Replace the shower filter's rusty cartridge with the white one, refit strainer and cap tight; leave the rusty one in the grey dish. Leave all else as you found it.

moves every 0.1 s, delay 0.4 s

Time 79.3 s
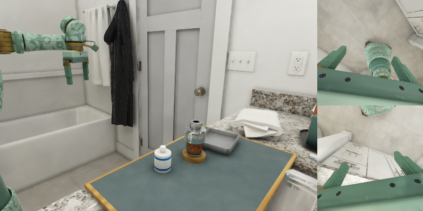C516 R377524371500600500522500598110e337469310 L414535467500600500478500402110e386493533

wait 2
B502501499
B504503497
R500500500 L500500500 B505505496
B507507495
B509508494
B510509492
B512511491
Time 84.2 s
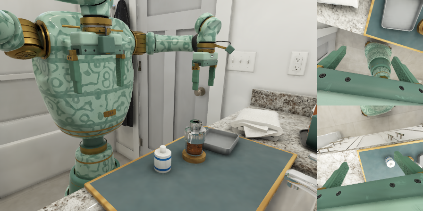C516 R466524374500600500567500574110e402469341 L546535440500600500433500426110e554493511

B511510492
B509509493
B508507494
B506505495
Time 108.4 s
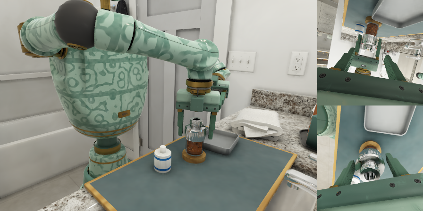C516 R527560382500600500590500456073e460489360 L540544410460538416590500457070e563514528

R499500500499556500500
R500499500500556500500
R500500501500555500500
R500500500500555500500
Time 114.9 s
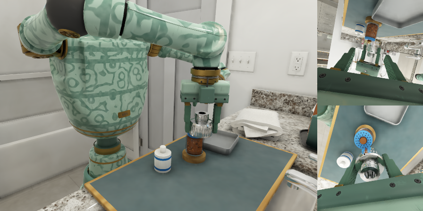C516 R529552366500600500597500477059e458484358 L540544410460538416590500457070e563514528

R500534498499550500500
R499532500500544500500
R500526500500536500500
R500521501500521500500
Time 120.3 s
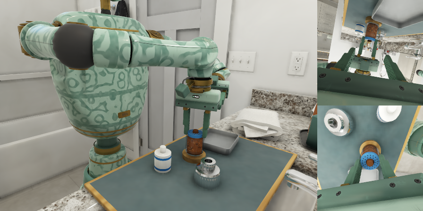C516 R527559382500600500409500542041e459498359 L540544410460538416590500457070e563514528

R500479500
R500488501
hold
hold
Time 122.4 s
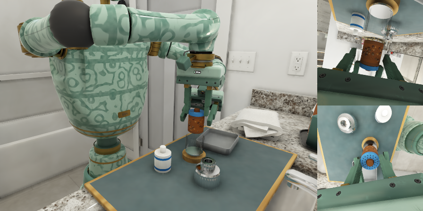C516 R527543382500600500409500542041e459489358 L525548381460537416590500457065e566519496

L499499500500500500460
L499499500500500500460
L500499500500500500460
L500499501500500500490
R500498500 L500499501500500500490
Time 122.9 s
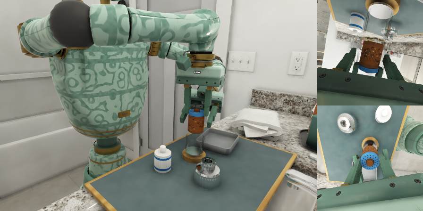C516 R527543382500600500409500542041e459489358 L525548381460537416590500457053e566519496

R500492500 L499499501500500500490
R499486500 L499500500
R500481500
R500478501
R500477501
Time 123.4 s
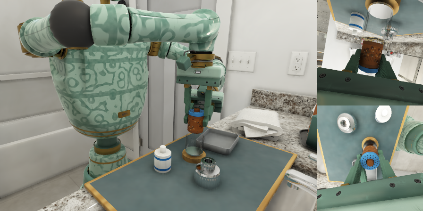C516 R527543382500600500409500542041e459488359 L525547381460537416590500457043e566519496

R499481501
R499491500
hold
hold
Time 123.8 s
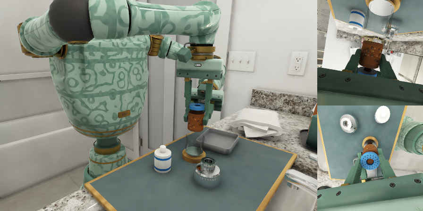C516 R527538382500600500409500542041e459486359 L525547381460536416590500457043e566519496

hold
hold
hold
R499500501
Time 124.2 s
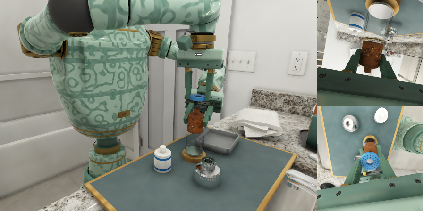C516 R527533382500600500409500542041e459482359 L525548381460537416590500457043e566519496

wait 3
R490500493
R481502484 L501499502
R471503476 L507499508
R466504471 L516499515
R463504469 L525500524
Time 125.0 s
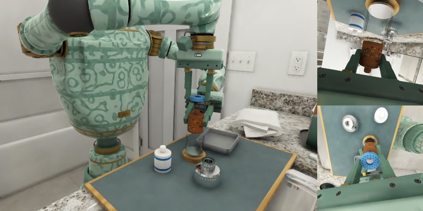C516 R527533382500600500409500542041e457482358 L525548381460537416590500457043e566519496

R462504468 L531500529
R461504468 L533500531500500500500
R461504467 L533502530
R461504467 L528511527
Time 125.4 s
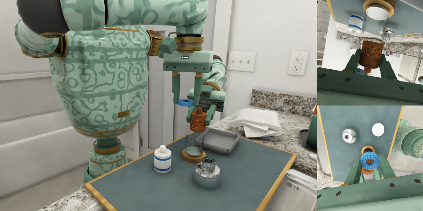C516 R514535372501600500409501542041e443484348 L530548385460537416590500457043e566518503

R462504467 L523520522
R462505468 L514524513
R462505468 L506521506
R463504468 L501512501
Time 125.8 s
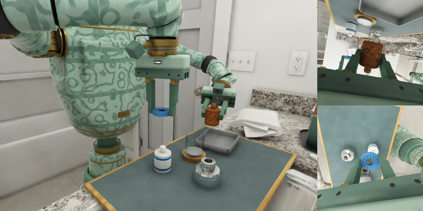C516 R498537358501600500409501542041e425485341 L544548398460537416590500457043e564521517

R466504470
R473503477 L499500500
R481502484
R490500492
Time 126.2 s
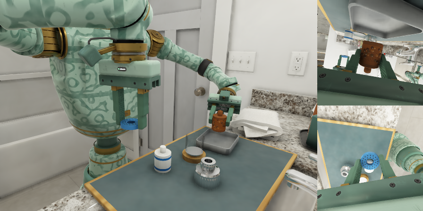C516 R482539344500600500409500542041e408486339 L549558402460537416590500457043e562525519

R497500498
hold
hold
hold
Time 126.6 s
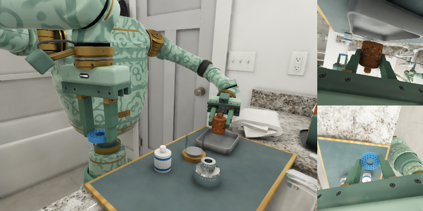C516 R472540335500600500409500542041e400487339 L549558402460537416590500457043e562525519

hold
L500508500
L500517501
L500520501
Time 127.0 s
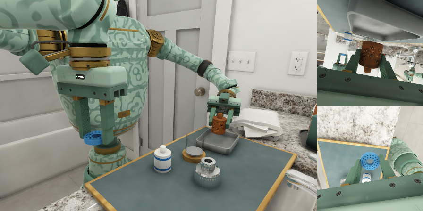C516 R472540335500600500409500542041e400487339 L549558402460537416590500457043e562525519

L500516501
L499514500
L499512500
L500507500
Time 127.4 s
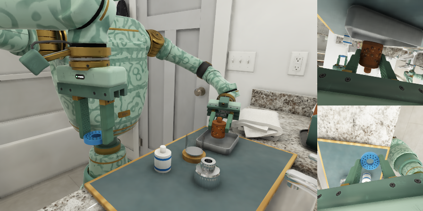C516 R472540335500600500409500542041e400487339 L549564402460537416590500457043e561528519

hold
hold
L499502501501500500500
hold
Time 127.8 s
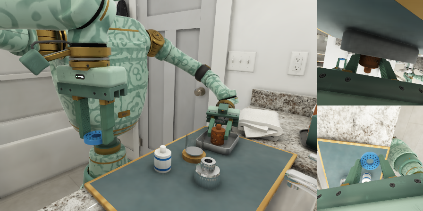C516 R472540335500600500409500542041e400487339 L549568402461537416591500457043e559531518

hold
L500502501501500501519
hold
L499501501500500500500
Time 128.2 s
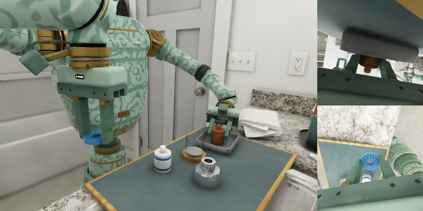C516 R472540335500600500409500542041e400487339 L549568402461537416591499458043e559531518

L499500501
L500497501
L502486504
L503475507
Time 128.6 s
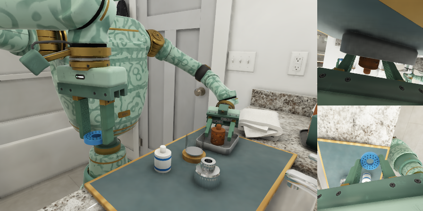C516 R472540335500600500409500542041e400487339 L549569402461537416591500458062e559531518

L502466507501501499500
L498463505501502498500
L494470500503506494500
L489480495506511490500
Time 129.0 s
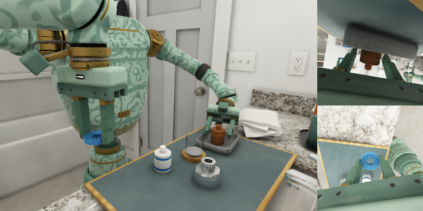C516 R472540335500600500409500542041e400487339 L550563404461537416591500458062e560528520

L486485491508513487500
L484487489508513487500
L484487489507512487500
L483488489507512487500
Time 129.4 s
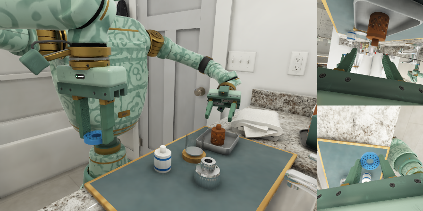C516 R472540335500600500409500542041e400487339 L547551404457545421586494450062e564519519

L483489489507513487500
L483490488508513488500
L484492488508513488500
L483494487507513487500
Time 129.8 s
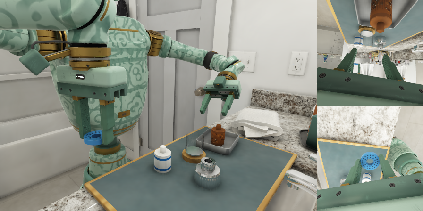C516 R472540335500600500409500542041e400487339 L541546400455561435574485434062e568512507

L481496486507512487500
L479498484507512487500
L477501483508512487500
L477504482508513487500
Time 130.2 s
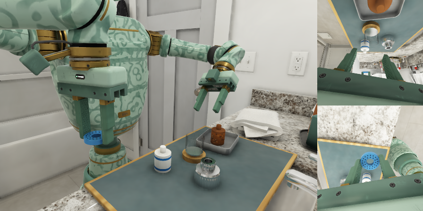C516 R472540335500600500409500542041e400487339 L534543394456576452556481420062e569506492

L477506482507513487500
L477507482507512487500
L477508482507512487500
L477507481507513487500
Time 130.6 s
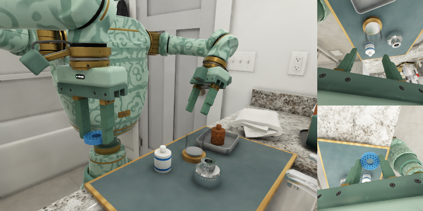C516 R472540335500600500409500542041e400487339 L525544387465588468537482409062e565499474

L477507481507513487500
L478507482507512487500
L479506482507512487500
L480505483506511488500
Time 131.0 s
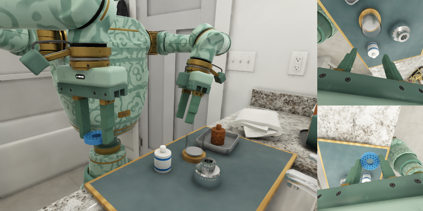C516 R472540335500600500409500542041e400487339 L515547379478596484516487402062e554494455

L483505487505509491500
L488503491503507493500
L495501495
hold
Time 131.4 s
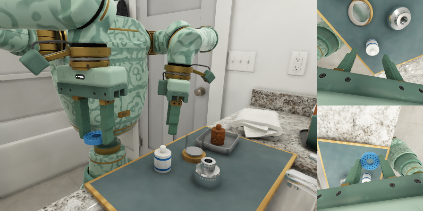C516 R472540335500600500409500542041e400487339 L506550371494600497497497400062e538491439

hold
hold
L499500501500500500500
hold
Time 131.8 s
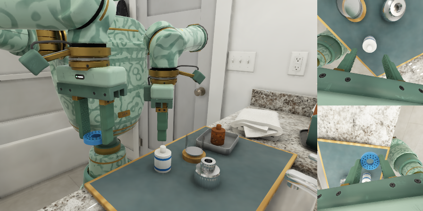C516 R472540335500600500409500542041e400487339 L503551369500600500491500400062e531491435

hold
hold
hold
L500508501500500500474
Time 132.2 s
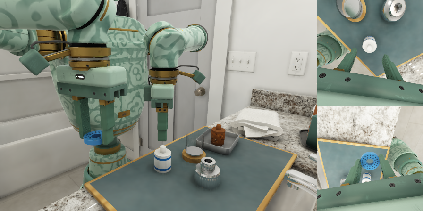C516 R472540335500600500409500542041e400487339 L503551369500600500491500400062e531491435

L500516501
L501522502
L500522502
L500520501
L500515501
L500509501
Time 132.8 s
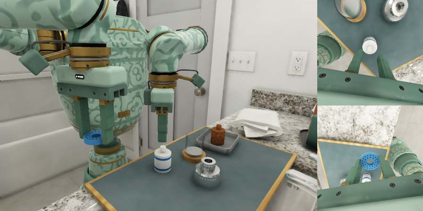C516 R472540335500600500409500542041e400487339 L503556369500600500491500400036e531494435

hold
hold
hold
hold
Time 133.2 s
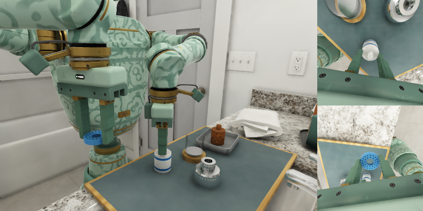C516 R472540335500600500409500542041e400487339 L503563369500600500491500400036e531499435

hold
L500499500
hold
L500499500
hold
hold
L500499501500500500464
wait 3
L500497500
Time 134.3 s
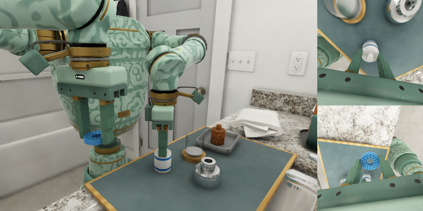C516 R472540335500600500409500542041e400487339 L504564369500600500491500400033e531499435

L500487500
L500475500
L500463501
L501456502
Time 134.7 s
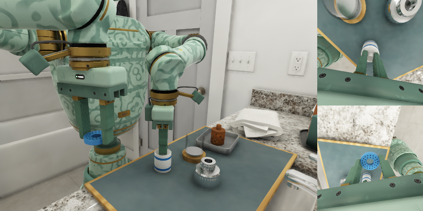C516 R472540335500600500409500542041e400487339 L504563369500600500491500400015e531498435

L508457506
L517463511
L529478517
L537492522
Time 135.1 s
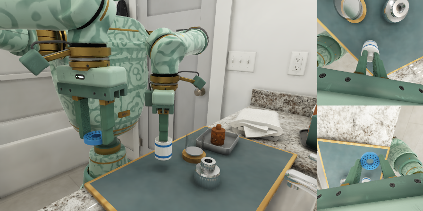C516 R472540335500600500409500542041e400487339 L504550369500600500491500400015e532490436

L540500524
L536502523
L525507517
L515511510
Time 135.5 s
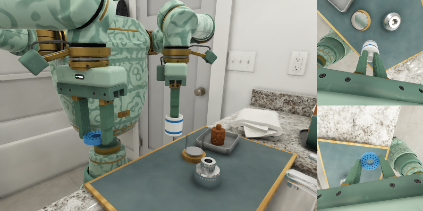C516 R472540335500600500409500542041e400487339 L513540374500600500491500400015e538484440

L506508504
L502503501
hold
hold
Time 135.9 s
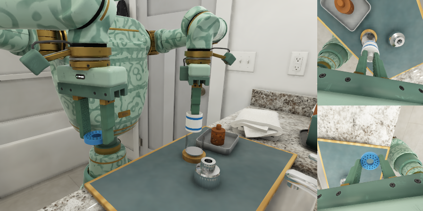C516 R472540335500600500409500542041e400487339 L526542383500600500491500400015e550485451

L499503502
L499508503
L500511503
L500511501
L500511501
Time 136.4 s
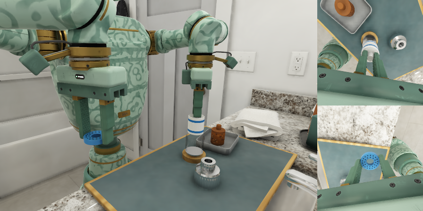C516 R472540335500600500409500542041e400487339 L527543383500600500491500400015e551486451

L499510501
L499508501
L500506500
hold
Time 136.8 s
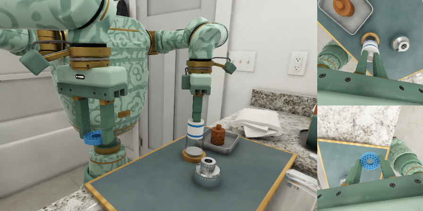C516 R472540335500600500409500542041e400487339 L527547384500600500491500400015e551488452

hold
L500512501
L500521501
L500524501
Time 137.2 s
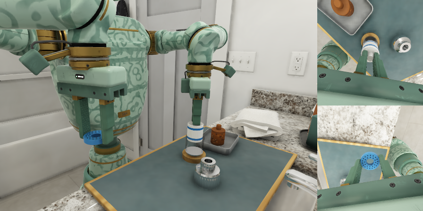C516 R472540335500600500409500542041e400487339 L527549384500600500491500400015e551489452

L500522500
L499520500
L499518501
L500513501
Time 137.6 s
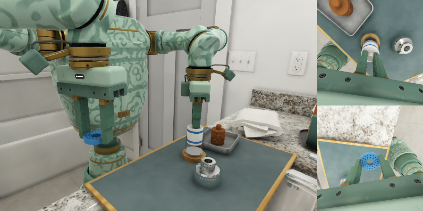C516 R472540335500600500409500542041e400487339 L527554384500600500491500400015e551493451

hold
hold
L500507502
L500502502
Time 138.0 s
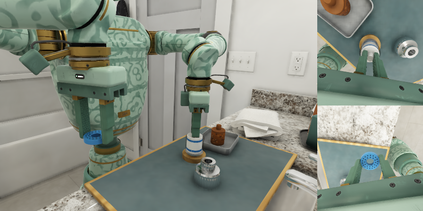C516 R472540335500600500409500542041e400487339 L527558384500600499491499400015e551495451

L500498502
L500494502
L500493501
hold
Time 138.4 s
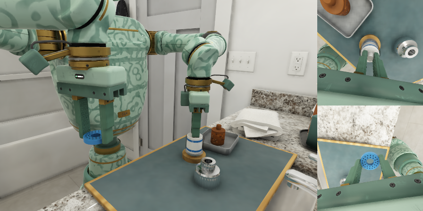C516 R472540335500600500409500542041e400487339 L527558383500600499491499400015e551495451

hold
hold
L500503501
L499506501
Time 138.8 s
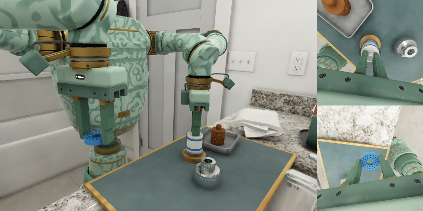C516 R472540335500600500409500542041e400487339 L527557384500600500491500400015e551494451

L499505501
L500502501
hold
hold
